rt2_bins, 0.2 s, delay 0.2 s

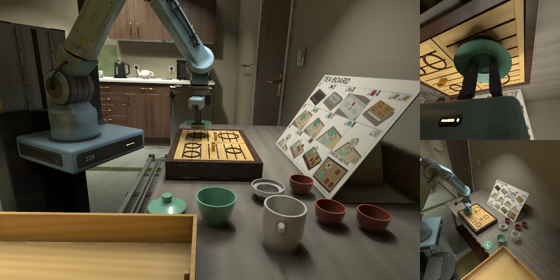R 449 184 919, 0 0 -100, -35 94 0, 22. Base. Camera 855 -548 1098, -42 86 -28, 89 45 3

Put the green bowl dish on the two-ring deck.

0 128 128 120 128 128 128 169 128 128 128
